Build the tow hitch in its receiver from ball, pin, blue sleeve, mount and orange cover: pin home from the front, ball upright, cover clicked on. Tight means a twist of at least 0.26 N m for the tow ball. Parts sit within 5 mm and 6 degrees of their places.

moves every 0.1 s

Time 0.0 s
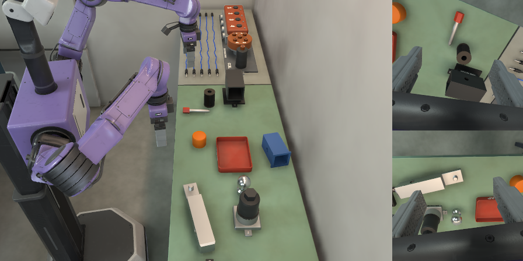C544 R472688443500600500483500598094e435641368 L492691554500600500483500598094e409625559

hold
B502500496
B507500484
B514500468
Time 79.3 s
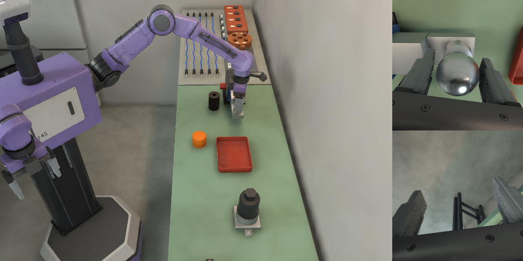C544 R395688394500600500571500571094e312641381 L544736536500600504482504402061e470641538

hold
hold
hold
hold
L499500500500478499500e500497487
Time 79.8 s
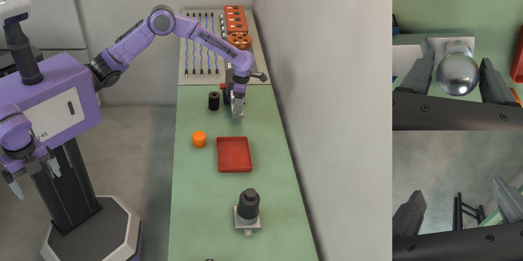C544 R395688394500600500571500571094e312641381 L544736536500600504480504402061e470641538

L499500500500456498500
L500500500500437498500
L500499499500432498500
L500499500500430498500
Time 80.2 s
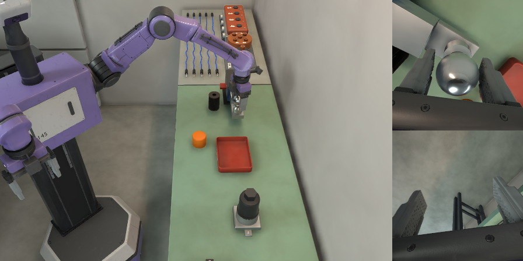C544 R395688394500600500571500571094e312641381 L544736536500600503545503411061e470640531

L500500500500430497500e502500471
L500500500500430497500
L500500500500430497500
L500499500500430498500
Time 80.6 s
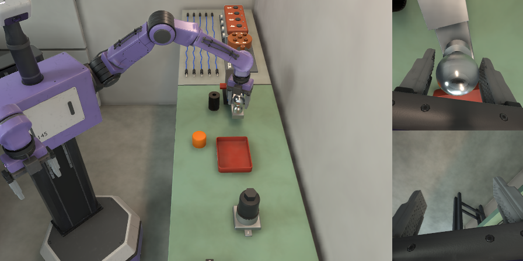C544 R395688394500600500571500571094e312641381 L544736536500600503595501470061e471641522

L500500500500430498500e502506475
L500500500500431498500
L500500500500431498500
L500500500500430498500
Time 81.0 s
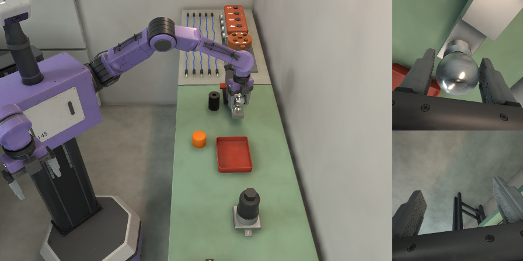C544 R395688394500600500571500571094e312641381 L544736536500600503592499538061e472643514

L500500500500430498500e502509480
L500500500500430498500
L500500500500430497500
L500500500500430497500
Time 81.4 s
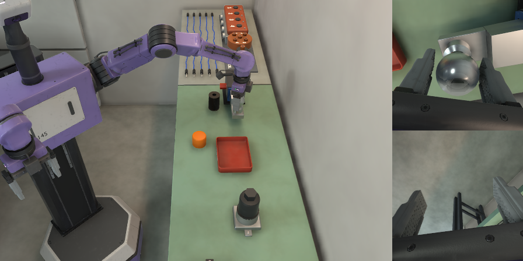C544 R395688394500600500571500571094e312641381 L544736536500600503527497596061e472645508

L499500500500430497500e501509485
L499500501500430498500
L500499500499430498500
L500499500500430498500e502509488
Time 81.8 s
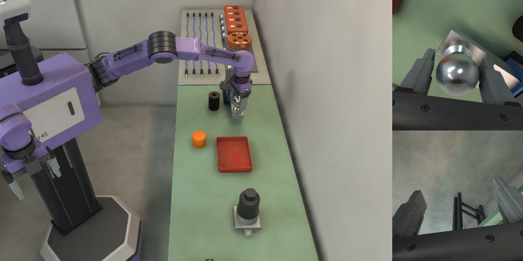C544 R395688394500600500571500571094e312641381 L544736536500600503450497587061e473648504

L500500500500430498500
L500500500500430498500
L500500500500430497500e501508491
L500500500500430497500
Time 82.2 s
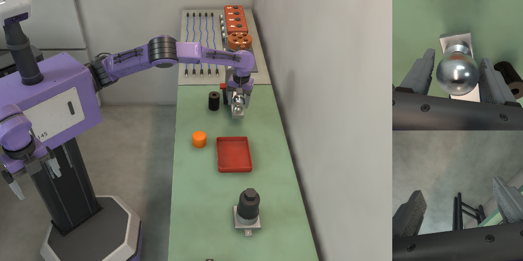C544 R395688394500600500571500571094e312641381 L544736536500600503403499525061e473651501

L500500500500430497500
L500500500500430498500e501508492
L500500500500430498500
L500500500500430498500
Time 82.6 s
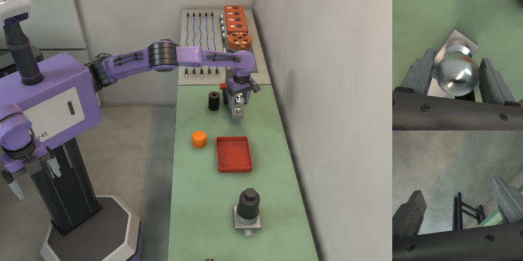C544 R395688394500600500571500571094e312641381 L544736536500600503410501457061e473653498

L500500500500432497500e500505494
L500500500500443497500
L500500500500456498484
L500500500500472499500
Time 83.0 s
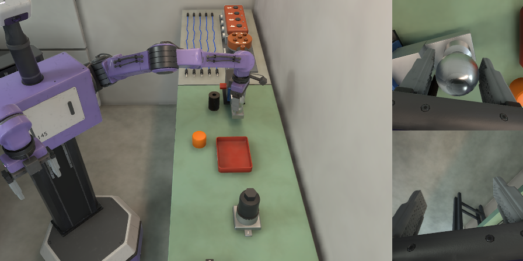C544 R395688394500600500571500571094e312641381 L544736536500600503462503407049e473655496

L500499500500488500500
L500500500500515501500e500501499
L500500500500541501500
L500500500500560502500
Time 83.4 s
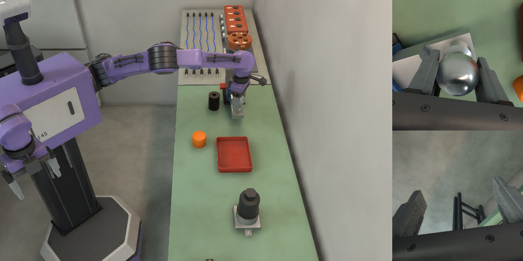C544 R395688394500600500571500571094e312641381 L544736536500600504446503416049e473655496

L500500500500568502500e499495505
L500500500500570502500
L500500500500570502500
L500500500500570502500e500494506
